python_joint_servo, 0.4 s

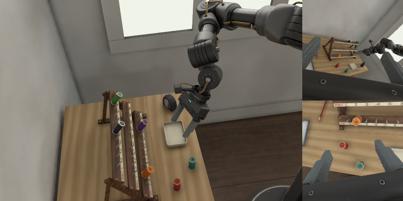R joints 131 118 -145 140 -61 -47 -49, 317 -505 263, 54 -18 -82, -46 -88 -10, 77. L joints 52 35 -24 109 -58 21 -88, 526 88 566, 7 -99 -7, -92 -10 37, 110. Torso joints 932. Camera 886 -126 1140, -51 -45 -73, -62 79 -6
right.servo_j([2.292, 2.051, -2.524, 2.439, -1.065, -0.828, -0.853])
right.gripper.move(0.077)
left.servo_j([0.899, 0.617, -0.423, 1.902, -1.019, 0.359, -1.540])
left.gripper.move(0.110)
torso.move(0.932)

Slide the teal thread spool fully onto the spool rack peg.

right.servo_j([1.841, 1.786, -2.467, 2.413, -0.600, -0.900, -0.860])
left.servo_j([0.898, 0.617, -0.423, 1.900, -1.019, 0.360, -1.543])
